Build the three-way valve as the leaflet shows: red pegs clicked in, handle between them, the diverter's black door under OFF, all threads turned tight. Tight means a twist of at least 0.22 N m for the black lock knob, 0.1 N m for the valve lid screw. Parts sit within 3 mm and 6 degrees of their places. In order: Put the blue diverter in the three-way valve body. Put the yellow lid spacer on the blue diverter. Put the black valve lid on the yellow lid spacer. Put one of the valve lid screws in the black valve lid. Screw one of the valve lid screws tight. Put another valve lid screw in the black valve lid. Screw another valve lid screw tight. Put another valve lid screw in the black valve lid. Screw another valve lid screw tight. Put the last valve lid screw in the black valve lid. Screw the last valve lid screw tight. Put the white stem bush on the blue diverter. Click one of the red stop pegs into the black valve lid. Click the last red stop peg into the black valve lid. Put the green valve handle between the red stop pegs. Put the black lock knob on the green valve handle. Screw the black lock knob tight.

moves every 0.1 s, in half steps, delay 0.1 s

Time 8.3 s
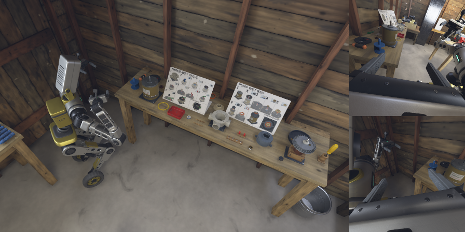C548 R372762538479529593595481527110e411811472 L325783637586520453453497412110e248833639

hold
R500498500 L500498500
R500490500e500490500 L500490500e500490500
R500480500e500480500 L500480500e500478500
R500470500e500470500 L500470500e500470498
R500462500e500462500 L500462500e500462500
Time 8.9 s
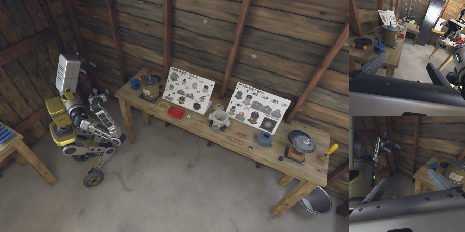C548 R372759538479529593595481527110e411807472 L325779637586520453453497412110e248829639

R500454500e502452498 L500454500e499454504
R500452500e502450498 L500452500e499454506
R500454500e502452498 L500454500e501456504
R500458500e500458498 L500456500e502458502
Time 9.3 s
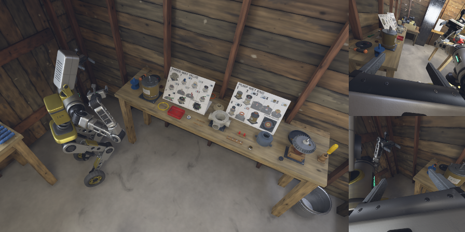C548 R372749538479529593595481527110e411796472 L325769637586520453453497412110e248819640

R500462500e500462500 L500462500e500462498
R500462500e500462500 L500462500e500462498
R500458500e500460500 L500460500e500460500
R500460500e500460500 L500460500e500460500
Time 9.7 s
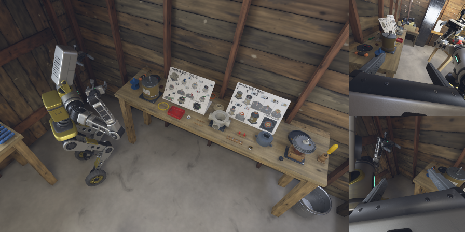C548 R372740538479529593595481527110e411788472 L325760637586520453453497412110e248810640

R500462500e500464500 L500462500e500462498
R500460500e500462500 L500460500e500460498
R500458500e500458500 L500458500e500458500
R500460500e500460500 L500460500e500460500
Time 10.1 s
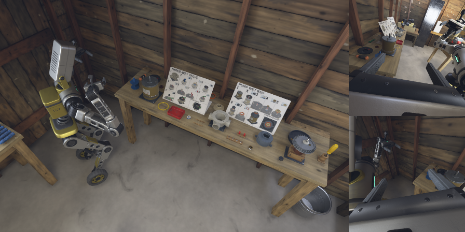C548 R372731538479529593595481527110e411779472 L325751637586520453453497412110e248801640

R500460500e500460500 L500460500e500460500
R500458500e500460500 L500460500e500460500
R500460500e500460500 L500460500e500460500
R500460500e500462500 L500460500e500460500
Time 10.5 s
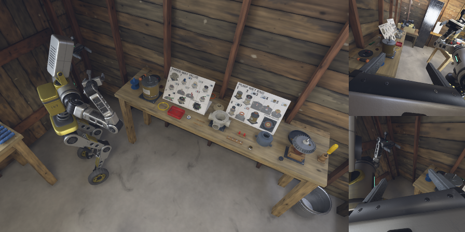C548 R372722538479529593595481527110e411770472 L325743637586520453453497412110e248792640

R500462500e500462502 L500462500e500460498
R500460500e500460500 L500460500e500460500
R500462500e500462500 L500460500e500460500
R500460500e500462500 L500460500e500460500
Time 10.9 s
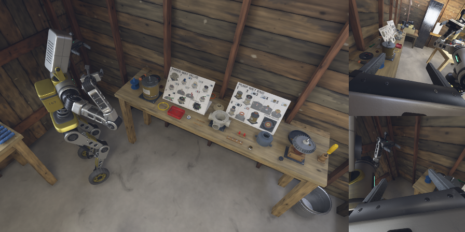C548 R372713538479529593595481527110e411761472 L325734637586520453453497412110e248783640

R500462500e500462502 L500462500e500462498
R500468500e498470502 L500468500e501466494
R500478500e495480503 L500478500e500474492
R500488500 L500488500e501486496
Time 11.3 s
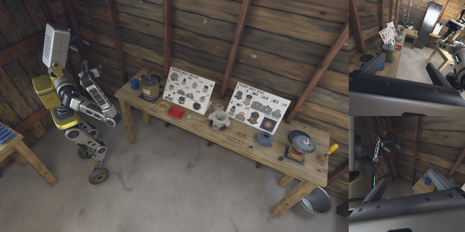C548 R372706538479529593595481527110e410755472 L325726637586520453453497412110e248776639

hold
hold
hold
hold
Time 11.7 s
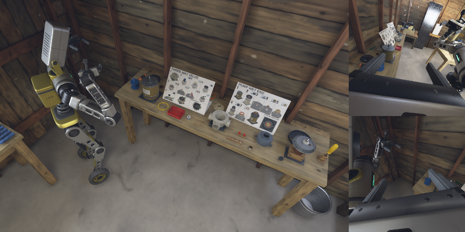C548 R372705538479529593595481527110e410754472 L325725637586520453453497412110e248776639

hold
L502500500
L504504499497500504500
L511510498495500507500e507500503
L517514497494500509500e513504505
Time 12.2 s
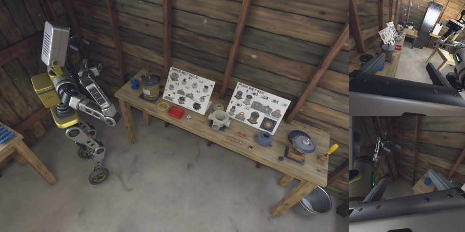C548 R372705538479529593595481527110e410754472 L326726637585521453453494412110e249776639

L523520496493500513500e517504507
L527526495491500517500e519504510
L532530494488500518500e522504510
R500498500 L536532491488500522500e526500513
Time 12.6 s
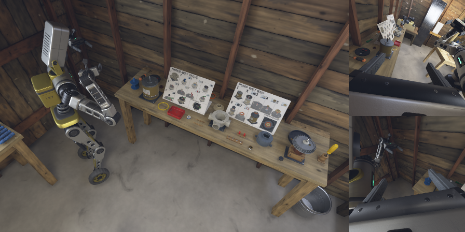C548 R372705538479529593595481527110e411754472 L332732636583528451454482413110e253776641

L541536487487498526500e530500514
L544542484489498528500e532502514
L544544482488496530500e536502515
L546546480490494533500e540498516
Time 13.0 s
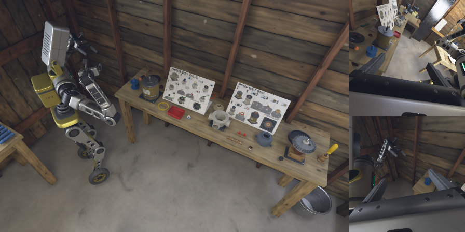C548 R372705538480529593595481527110e411754472 L342741633576540449461465415110e260777644

L547548476491494535500e544496516
L546550474495494536500e541492518
L544550472497490536500e541490518
L540550471499488536500e543488518
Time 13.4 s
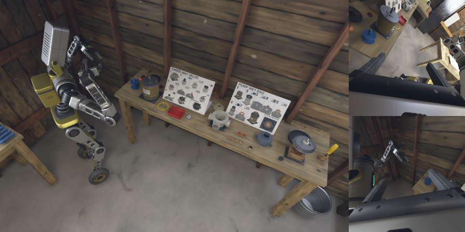C548 R372705538480529593595481527110e411754472 L352752627565557451477453415110e269775648

L538550473504486535500e546486517
L535550476507484536500e546482517
L531548477510482532500e544480516
L526546480513480529500e540478516
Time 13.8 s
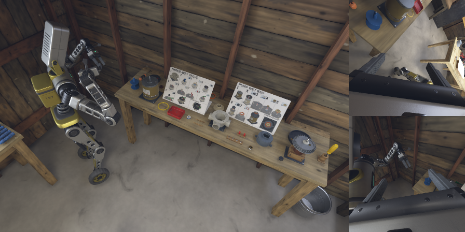C548 R372705538480529593595481527110e411754472 L359763621553575461500454411110e279772651

L523544484515478527500e540476514
L520540490516478525500e538474513
L518536493518478522500e536474513
L514534499519476516500e533472510
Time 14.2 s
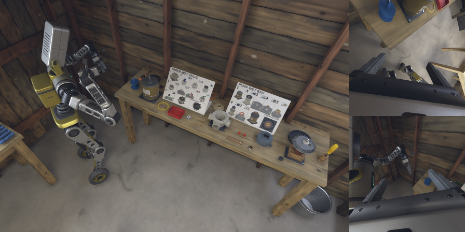C548 R372705538480529593595481527110e411754472 L364772619542588479523467408110e288766654

L510530502520478512500e529472508
L507526505521478510500e525472509
L507522507521478508500e527472507
L506518509519480506500e523476506
